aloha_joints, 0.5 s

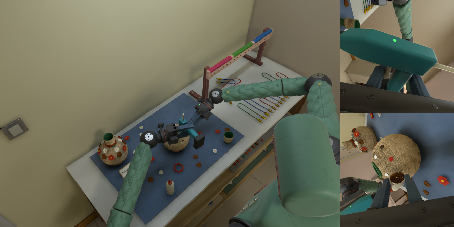R joints 60 66 -83 105 -45 43 -163, 701 -262 923, 7 86 -50, -19 -48 -85, 31. L joints 43 26 -57 105 130 -57 17, 601 -151 1060, -45 -89 1, -1 1 100, 46. Torso joints 755. Base. Camera 53 427 2083, 51 -42 -75, -67 -74 -4
[0.749, 0.452, -0.996, 1.838, 2.278, -0.992, 0.302, 0.42, 1.049, 1.152, -1.440, 1.832, -0.782, 0.755, -2.837, 0.28, 0.755, 0.000, 0.000, 0.000]

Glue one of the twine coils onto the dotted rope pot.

[0.748, 0.454, -0.995, 1.840, 2.279, -0.992, 0.303, 0.41, 1.055, 1.148, -1.443, 1.831, -0.791, 0.758, -2.822, 0.27, 0.755, 0.000, 0.000, 0.001]
